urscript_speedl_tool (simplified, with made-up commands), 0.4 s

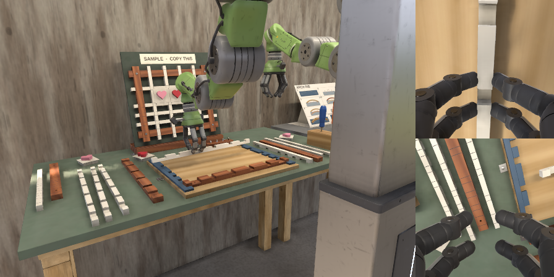R 294 107 1236, 0 100 -1, -97 0 -23, 23, tips 18 -20 146, 18 19 147, -18 19 147, -18 -19 147. L -57 293 1029, 8 99 -11, -49 14 86, 10, tips 18 13 146, 18 -13 146, -18 -13 145, -18 13 146. Base. Camera 1210, -1 24 97, 100 3 0

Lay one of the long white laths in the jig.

right: speedl(in_tool([0.001, 0.001, -0.001, 0.00, 0.00, 0.00]), a=5)
right: rq_move(209)
right: set_thumb([0.000, 0.000, 0.000])
right: set_index([0.000, 0.000, 0.000])
right: set_middle([0.000, 0.000, 0.000])
right: set_ring([0.000, 0.000, 0.000])
left: speedl(in_tool([0.001, 0.000, 0.000, 0.00, 0.00, 0.00]), a=5)
left: rq_move(255)
left: set_thumb([0.000, 0.000, 0.000])
left: set_index([0.000, 0.000, 0.000])
left: set_middle([0.000, 0.000, 0.000])
left: set_ring([0.000, 0.000, 0.000])
set_base([0.074, -0.120, 0.000])
